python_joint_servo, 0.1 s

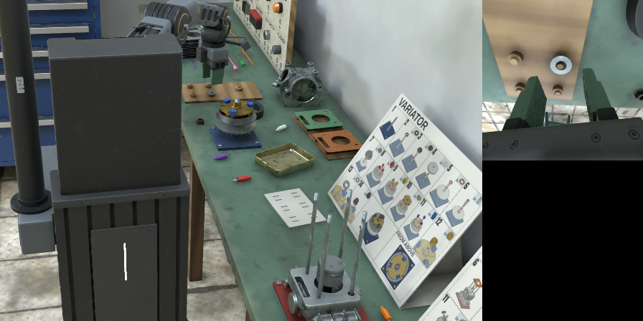R joints 35 70 40 0 71 -138, 581 -361 72, -1 0 -100, -97 -24 1, 46. Torso joints 483. Base. Camera -1361 121 946, 83 -25 -50, -26 -96 6
arm.servo_j([0.605, 1.222, 0.696, -0.001, 1.233, -2.414])
arm.gripper.move(0.046)
torso.move(0.483)
base.move(0.000, 0.000, 0.000)

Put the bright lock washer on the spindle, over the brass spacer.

arm.servo_j([0.607, 1.231, 0.688, 0.002, 1.226, -2.420])
